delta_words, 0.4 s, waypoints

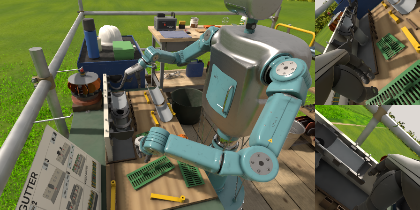R -141 527 956, -14 98 -11, -96 -17 -24, 62, tips 15 -6 124, 15 98 126, 6 43 75. L -32 600 497, 0 100 2, 56 1 -83, 16, tips 15 -31 124, 24 -63 125, 6 -62 125. Base. Camera 1456, 2 57 82, 100 -4 0

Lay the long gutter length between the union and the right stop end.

R right 83 down 35 away 105 tipaway 3 cw 1 tipleft 1 close 1t500500500i500502500m500500499 L right 0t500500500i500500500m500500500
